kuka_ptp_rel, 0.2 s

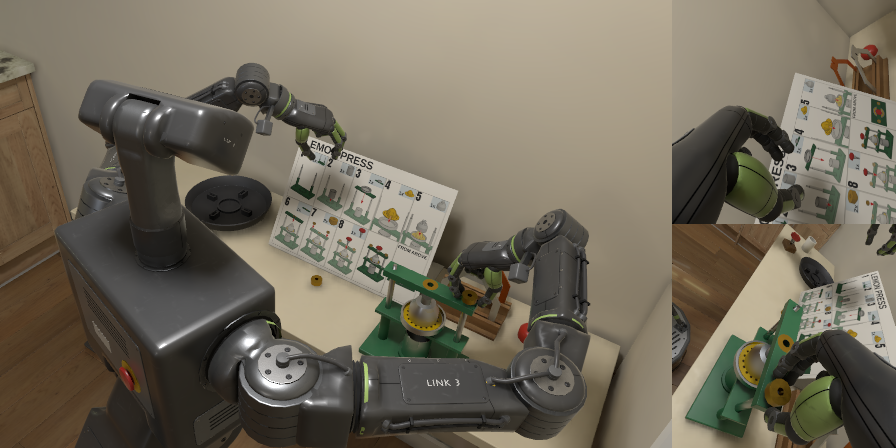R joints 88 43 -80 74 120 -83 -68, 518 -188 238, 0 0 -100, -16 99 0, 31, tips 14 23 124, 24 69 125, 6 70 125, -10 40 66, -22 39 59. L joints 65 59 -39 112 73 -72 1, 522 238 333, 31 2 -95, -73 64 -23, 34, tips 14 -22 124, 24 -71 125, 6 -71 125, -10 -40 66, -21 -39 60. Torso joints 468. Base. Camera -208 -533 977, 56 55 -62, 73 -68 7

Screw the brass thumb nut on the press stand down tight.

R: PTP_REL {A1 -0.05, A2 -0.46, A3 0.16, A4 -0.76, A5 0.23, A6 -0.81, A7 -1.30}
R: GRIP(31.0)
L: PTP_REL {A1 0.02, A2 0.02, A3 0.01, A4 0.12, A5 -0.02, A6 -0.04, A7 0.10}
L: GRIP(34.4)
